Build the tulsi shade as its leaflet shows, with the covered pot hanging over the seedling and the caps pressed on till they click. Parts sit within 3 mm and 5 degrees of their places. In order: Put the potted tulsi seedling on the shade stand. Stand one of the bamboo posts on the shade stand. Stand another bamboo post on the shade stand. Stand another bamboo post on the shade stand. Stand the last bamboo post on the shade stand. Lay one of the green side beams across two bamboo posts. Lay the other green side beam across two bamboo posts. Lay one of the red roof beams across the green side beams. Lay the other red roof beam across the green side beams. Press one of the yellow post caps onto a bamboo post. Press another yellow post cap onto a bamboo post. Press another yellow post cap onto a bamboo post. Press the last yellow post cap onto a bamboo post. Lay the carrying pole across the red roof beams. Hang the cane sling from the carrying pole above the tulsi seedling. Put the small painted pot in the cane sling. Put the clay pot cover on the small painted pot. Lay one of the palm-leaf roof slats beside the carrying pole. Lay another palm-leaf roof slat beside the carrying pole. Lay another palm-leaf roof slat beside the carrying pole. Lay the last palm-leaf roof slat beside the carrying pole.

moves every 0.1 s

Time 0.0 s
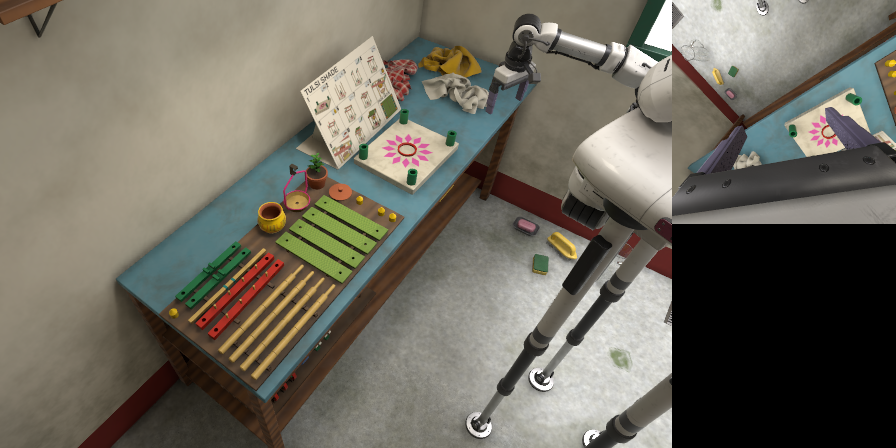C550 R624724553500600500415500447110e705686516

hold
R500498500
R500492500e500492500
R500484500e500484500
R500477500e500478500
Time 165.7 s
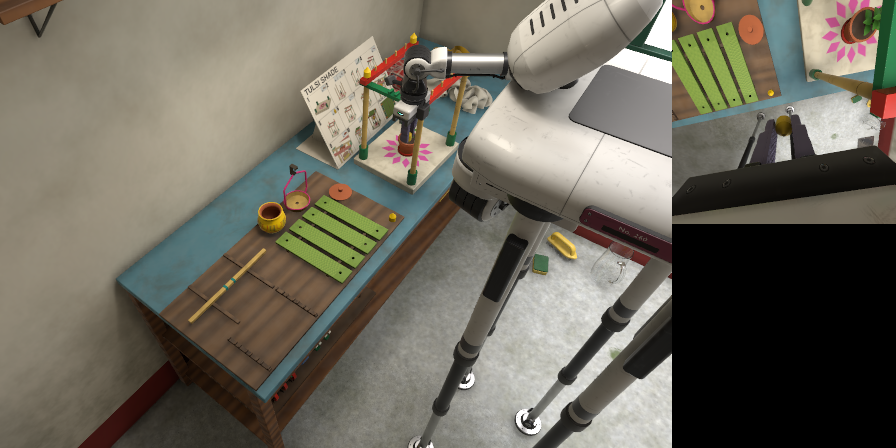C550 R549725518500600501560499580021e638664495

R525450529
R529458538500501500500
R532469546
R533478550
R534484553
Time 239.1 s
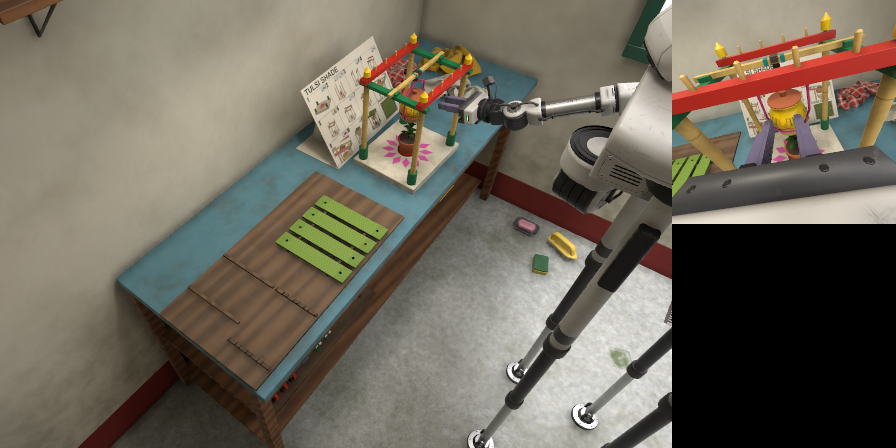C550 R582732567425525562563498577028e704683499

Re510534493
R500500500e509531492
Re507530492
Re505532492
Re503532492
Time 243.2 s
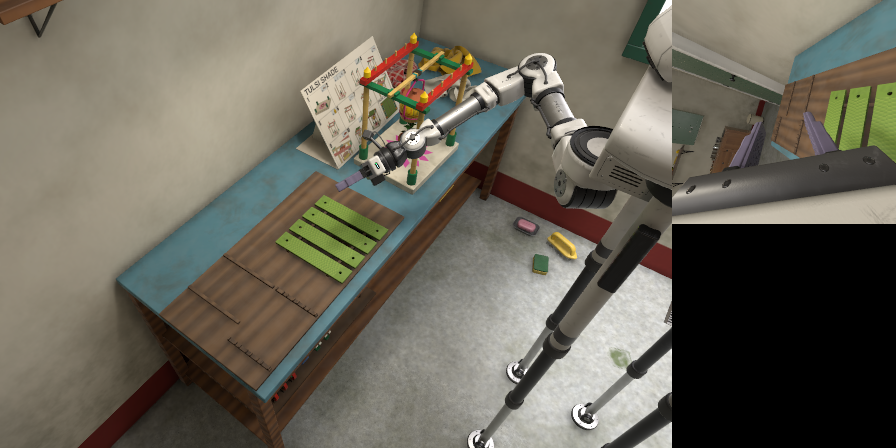C550 R500741479416537460497570571054e630686530

R511536468497481479500e475504498
R515543479502485476500e475504497
R517547491506490474500e474506496
R517547503510495472500e476504496
R517546514513499472500e476502495
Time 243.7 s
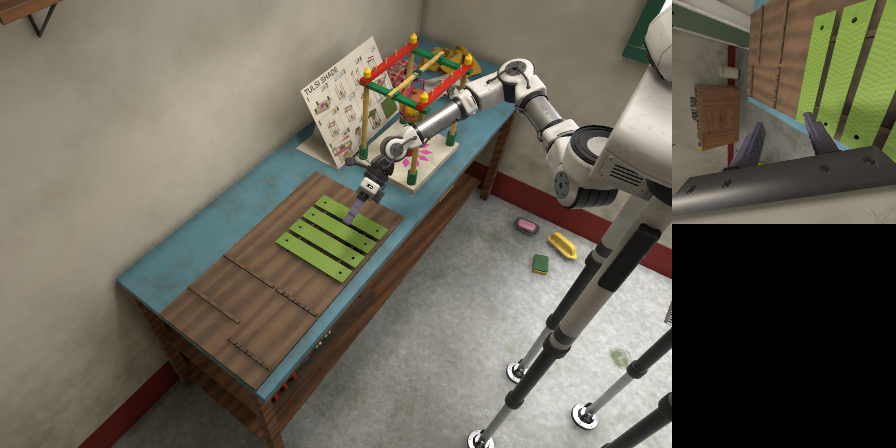C550 R507763471450569447511565575054e617689528

R515542524516503474500e479501495
R513536531518507477500e481501495
R510529535519509481500e482502495
R507523536520511484500e483503495
R505518536519512487500e485500495
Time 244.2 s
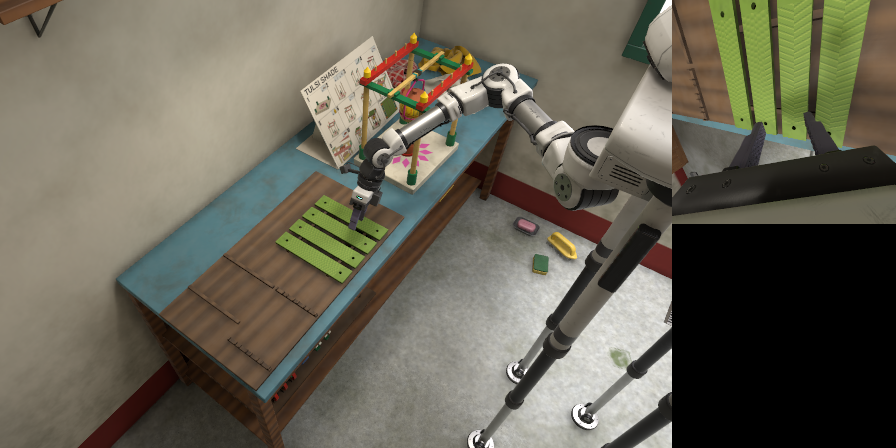C550 R514780487478595478541529586054e607691525

R503512534517511490500e486500495
R502507530515510493500e489502496
R500503525513509495500e490499496
R500502518510507497500e492501497
R500501512507504498500e495500498
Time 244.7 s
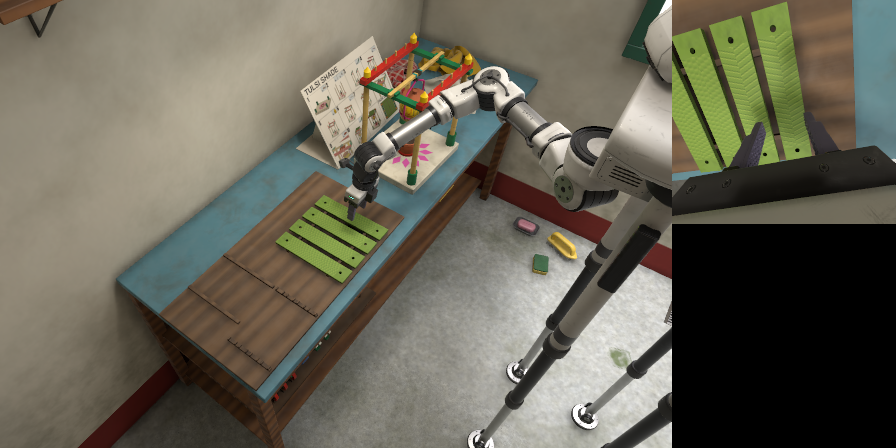C550 R514784501488599506558502581054e601691523

R500500506504502499500e498499499
R500501502
hold
hold
hold
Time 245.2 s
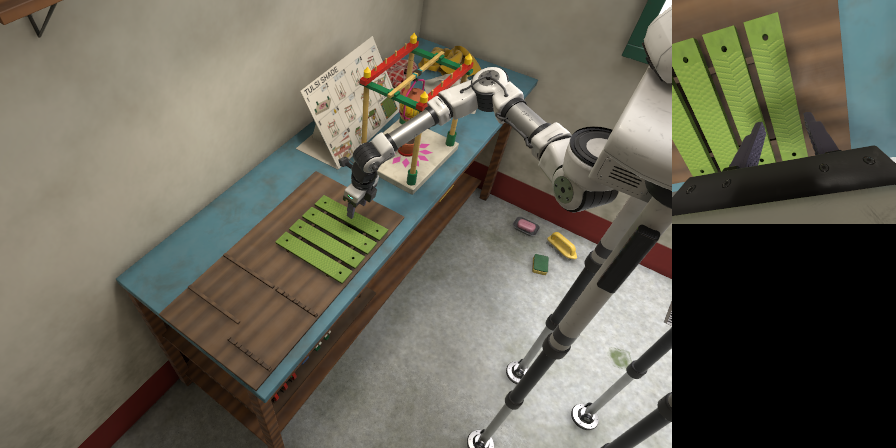C550 R514784503489599510560498580054e601691523

R495507503
R490514507
R489519507
R493519505500500501500
R497518502
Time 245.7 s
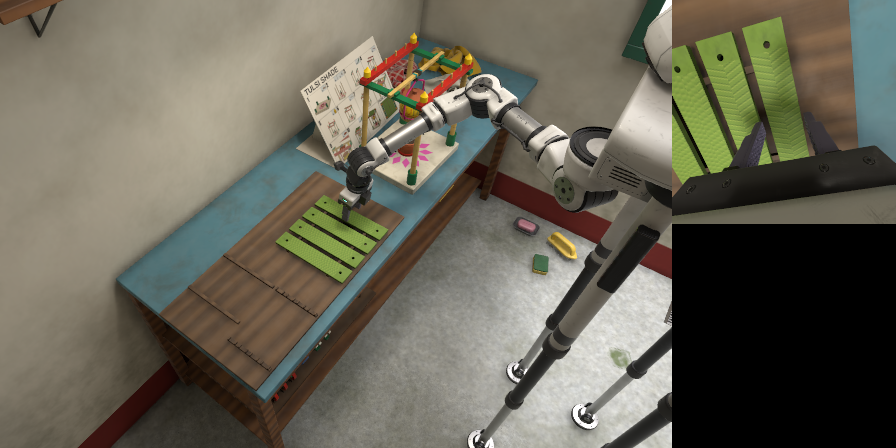C550 R511791505489599510560499580054e597696522

R500515501
R500508500
R500503500
hold
R500500500500500500484
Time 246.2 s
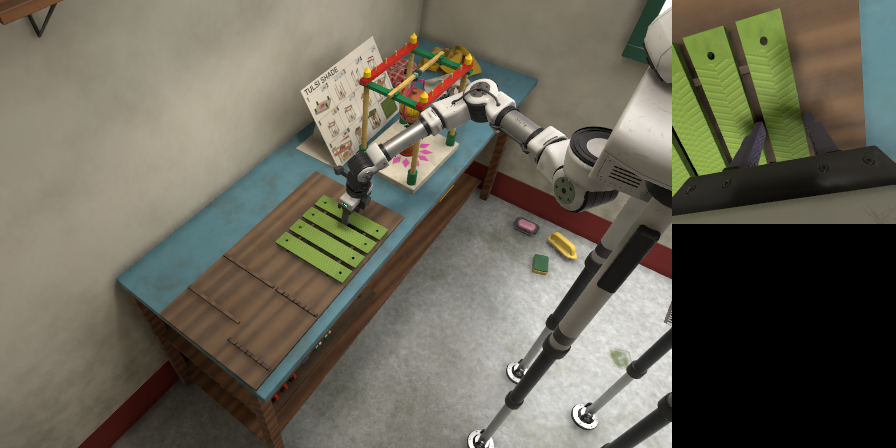C550 R510795505489599510560499580054e597699521

hold
hold
hold
hold
hold
R500486500
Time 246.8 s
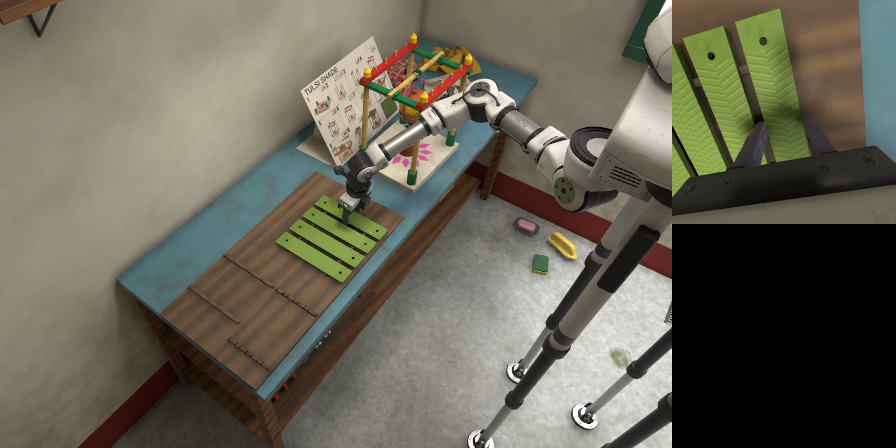C550 R511795505489599510560499580049e597699521

R502471501
R508458508
R515452514
R519447520
R521446522
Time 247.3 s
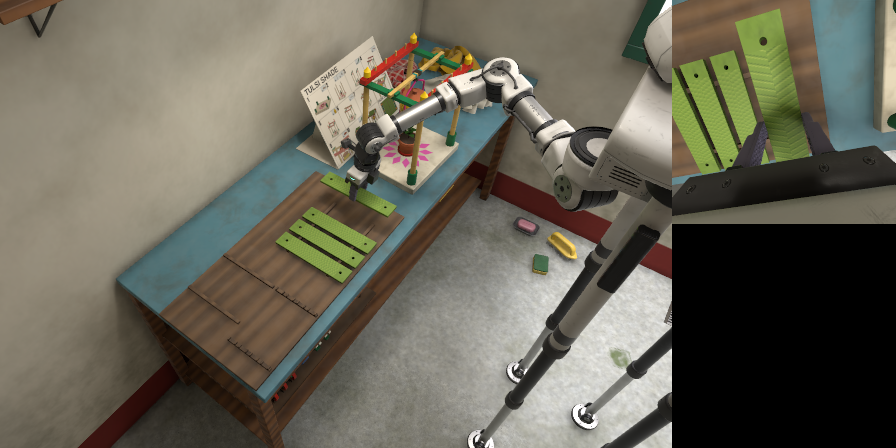C550 R517771512488599510560499580049e606686525

R523446523
R523446524500501500500
R523446524
R523446523
R523446523
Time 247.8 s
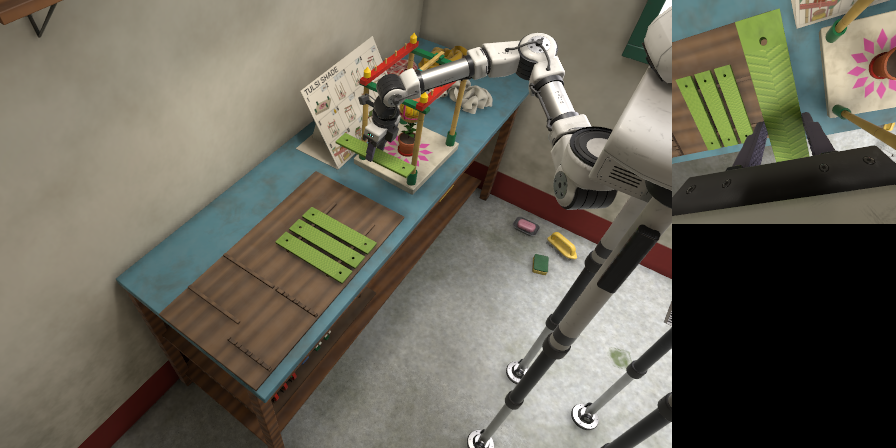C550 R529742524488599510560500580049e624670526

R522446524e527480497
R522446524e525492500
R522446524500501499500e522493499
R522447524e519498499
R522446525e516496498
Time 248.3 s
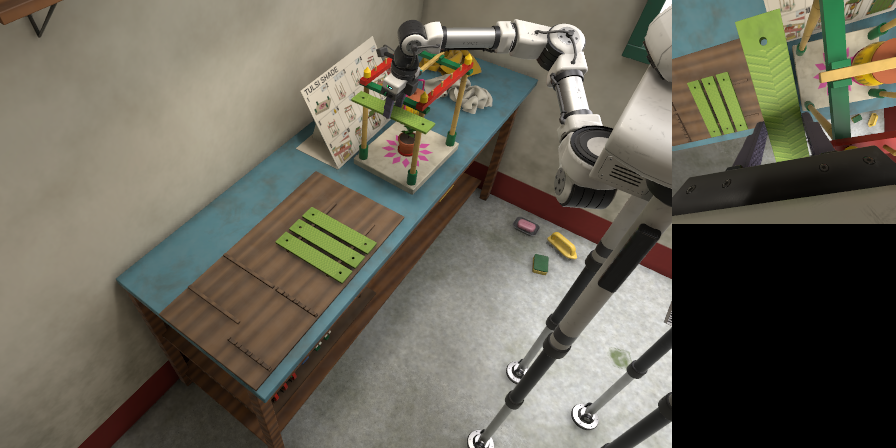C550 R540713536488599509561500579049e637664525

R524450528e515492496
R526454533500501500500
R528469541
R529484549
R529497555500501499500
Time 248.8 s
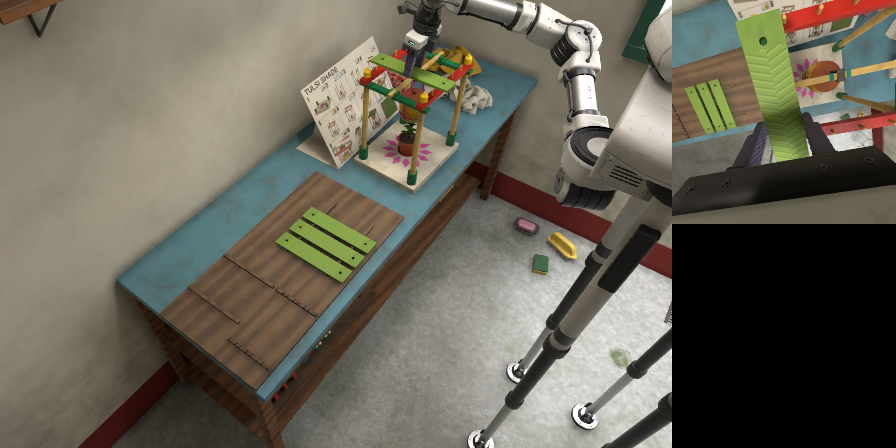C550 R555696557488599508562501579049e645661523

R529502557
R529505557501501500500
R529505556
R528505555
R526506551501501500500
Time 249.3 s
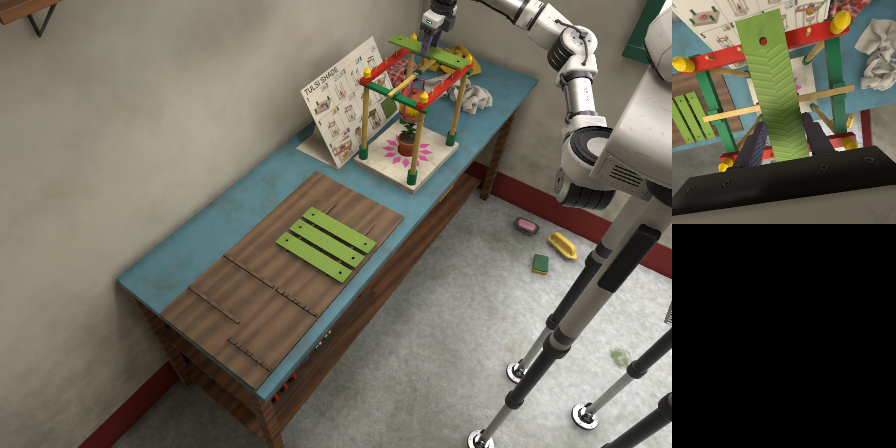C550 R570699586489599508563501578049e644665525

R521509542
R515512532
R508515518
R502515508
R500511502
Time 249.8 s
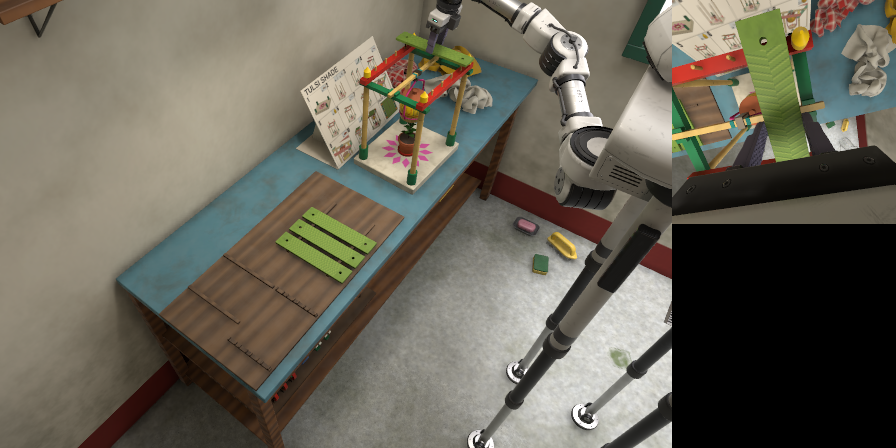C550 R576704597489599509563500577049e641669527

R500505500
hold
R500500500
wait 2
R499501500
R499502499
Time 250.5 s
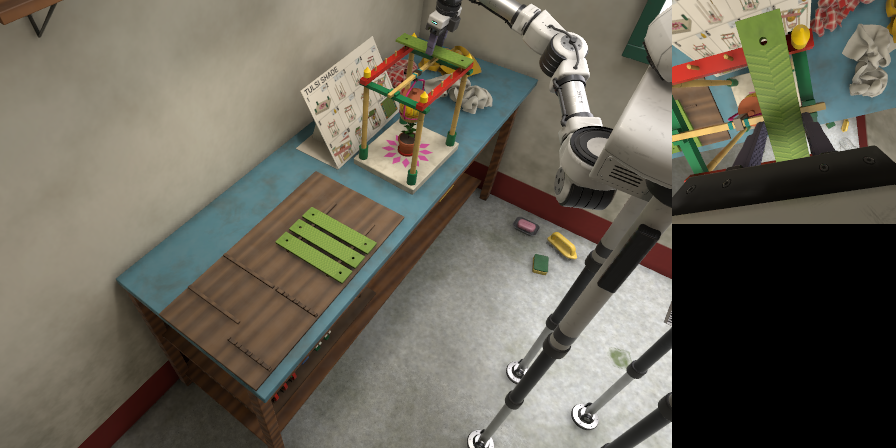C550 R576706598489599509563500577049e641670527

R499503499499501500500
R500503500
R500503500
R500503500
R500504500
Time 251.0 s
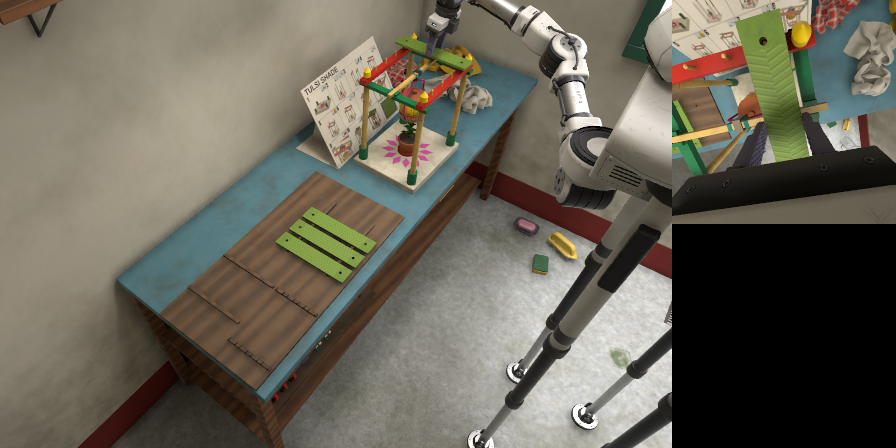C550 R575708597489599508564501577049e641671527

R500504500
R500504500
R500504500
R500504500
R500504500
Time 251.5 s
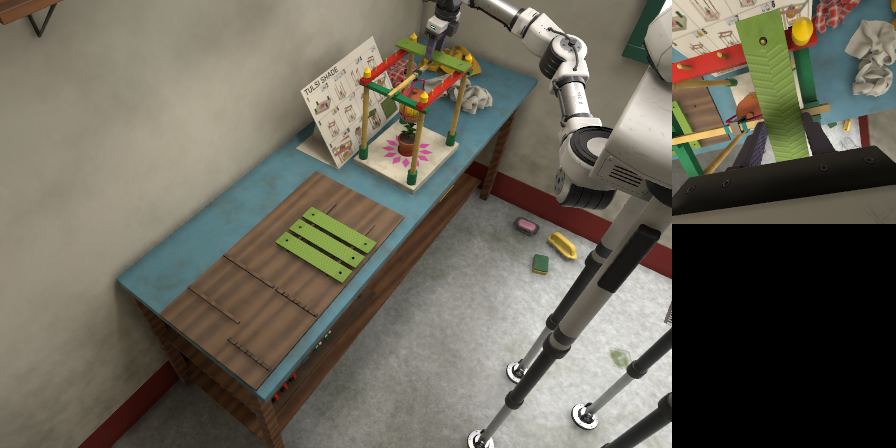C550 R575710597489599509564501577049e642672527

R500505500
R500505500
R501504500
R501504500
R500503500
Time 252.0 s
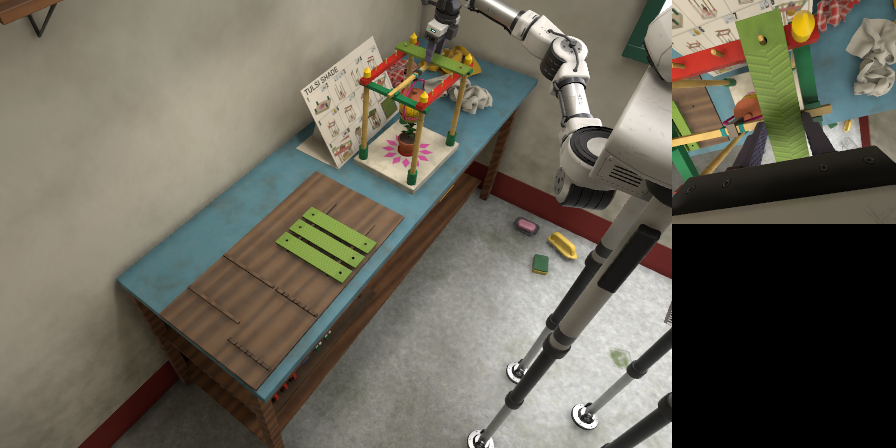C550 R575712597489599508564501577049e643673527

R500502500
R500500500
hold
hold
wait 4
R499500500500500500510
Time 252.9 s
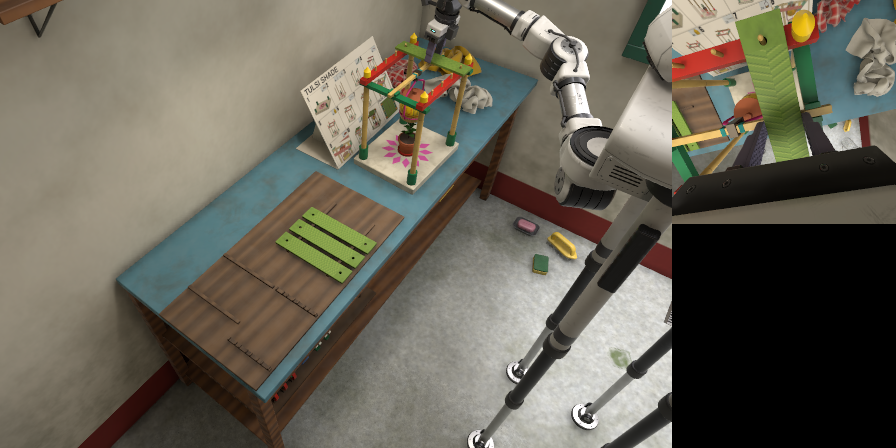C550 R575712597489599509564500577049e643673527

R499500500500500500508
hold
hold
R500495499500500500495
R499482498
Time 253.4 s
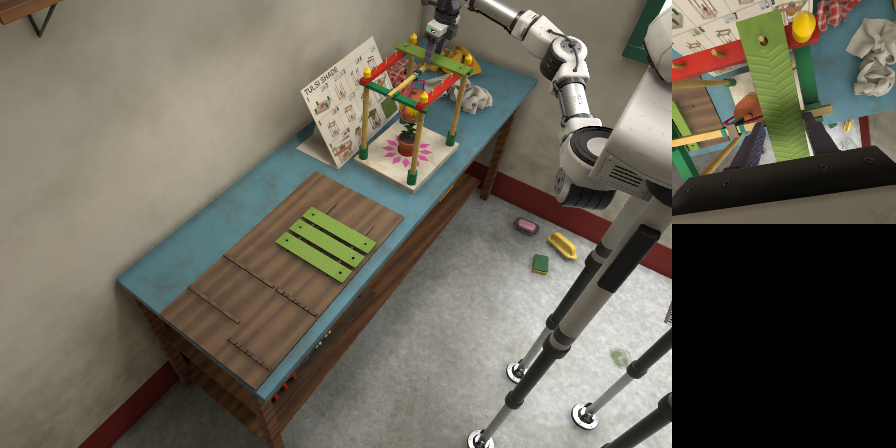C550 R575712597489599508564500577054e643672527

R494474488
R484482468
R475494451
R471501443499499499500
R469504440
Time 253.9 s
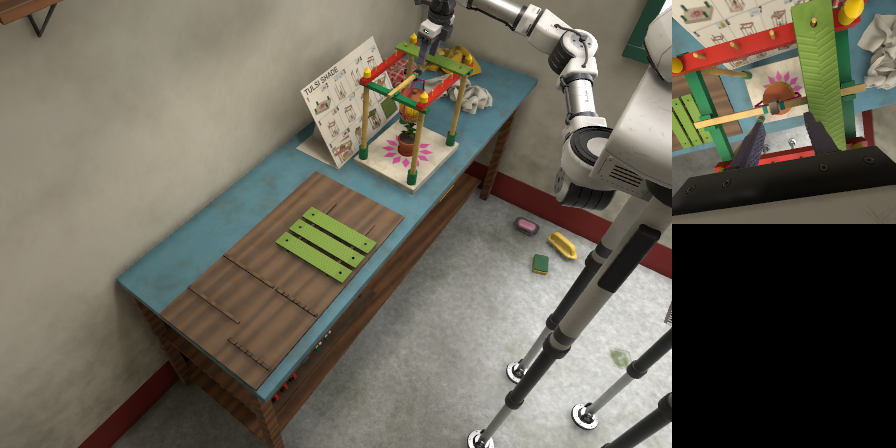C550 R566705580489599509564500577054e646667525

R469505439
R469505439499499500500
R469506440
R468510441498499499500
R467517444
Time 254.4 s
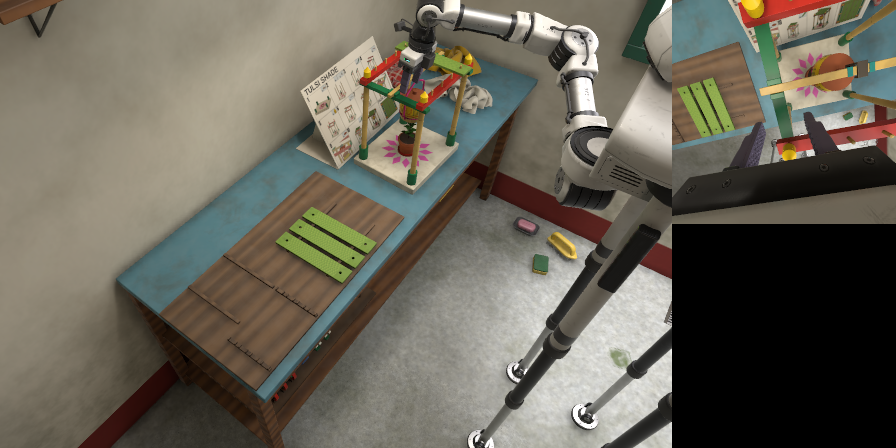C550 R550708549490599508563500578054e644664525

R467524448499499499500
R468532453499499499500
R468540458498499498500
R469547464498499498500
R470551468498499498500
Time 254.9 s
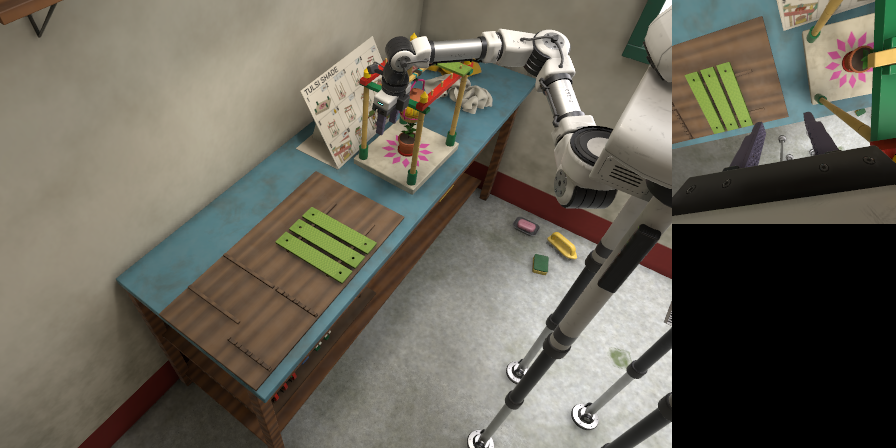C550 R535723526493600506562500579054e628669526

R471552470
R471551471499500499500e464528500
R471551471498499499500
R471552471498499498500
R470552471
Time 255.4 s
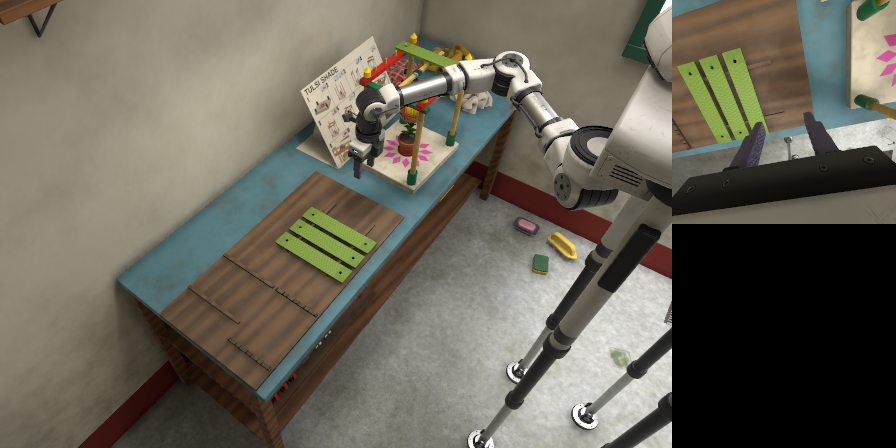C550 R519751511496600503560500580054e608683525

R470552471499500499500
R471552472499500499500
R473549474499500498500
R476544477499499499500
R482537482499499500500
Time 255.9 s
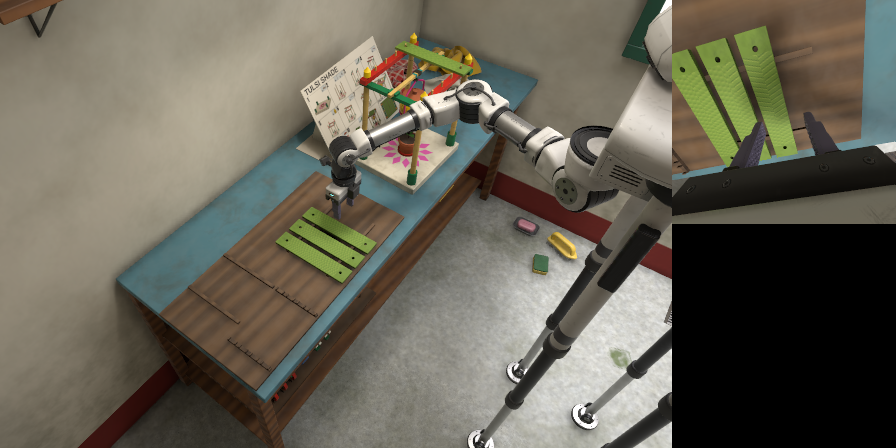C550 R504780495500600501560499580054e589698517

R491529490
R496519497
R498509500
R499504500500500500500
R500501500
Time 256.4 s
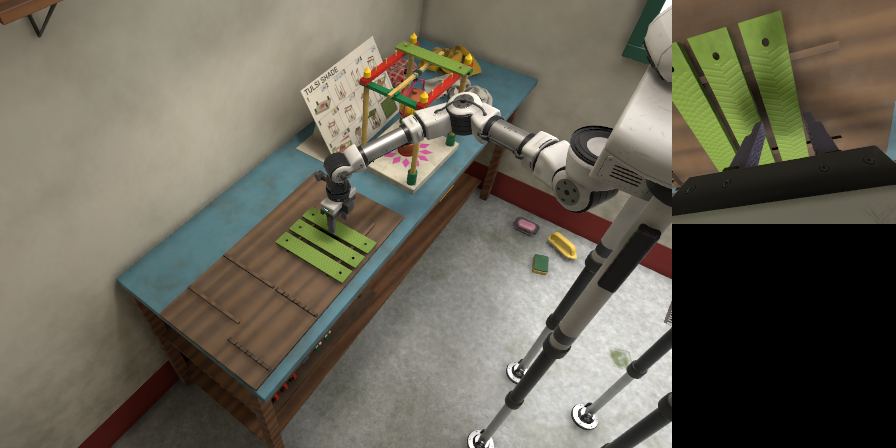C550 R501789492500600501560499580054e585704514

hold
hold
R500506501
R500513501501501500500
R500515501
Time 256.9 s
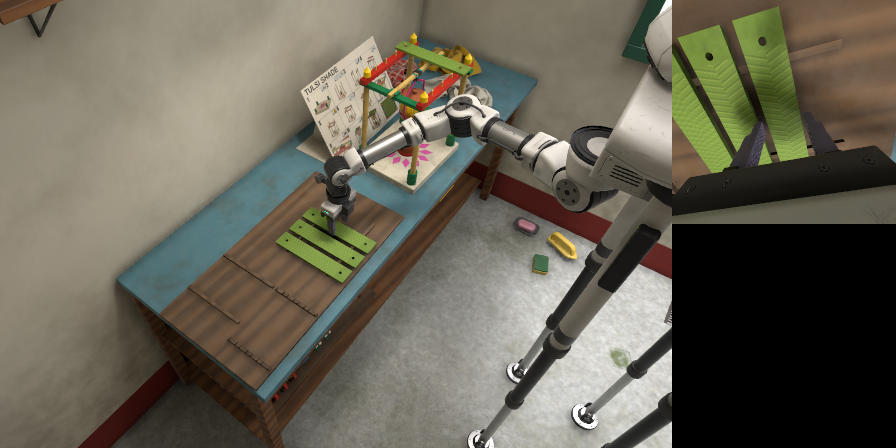C550 R501793493501600502560498580054e585705513

R500512500
R501507500
R500503500
hold
R500500500500500500484
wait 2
